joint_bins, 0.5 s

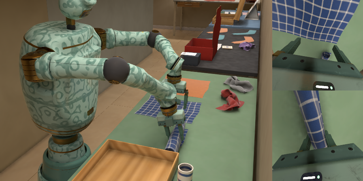R joints 105 1 -127 75 -105 60 -32, 567 -8 824, 25 1 -97, 97 5 25, 44. L joints 96 42 -99 101 114 -95 -4, 500 202 882, 0 0 -100, 100 -3 0, 110. Torso joints 285. Base. Camera 807 -1144 1512, -32 87 -38, 94 35 0

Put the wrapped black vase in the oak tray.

151 134 141 131 154 157 98 78 128 128 128 128 128 128 128 255 128 128 128 128
